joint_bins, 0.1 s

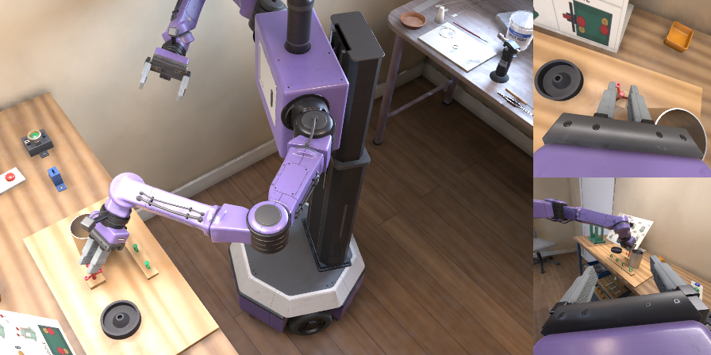R joints 109 73 68 140 40 -5 33, 413 -28 1109, 35 94 -7, 89 -30 35, 94. L joints 88 60 91 96 23 88 48, 646 384 966, 57 35 -75, 53 -85 0, 24. Torso joints 720. Base. Camera 420 1201 2181, -15 -62 -77, -97 22 1

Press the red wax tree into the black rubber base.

128 128 128 128 128 128 128 255 128 128 128 128 128 128 128 65 128 128 128 128
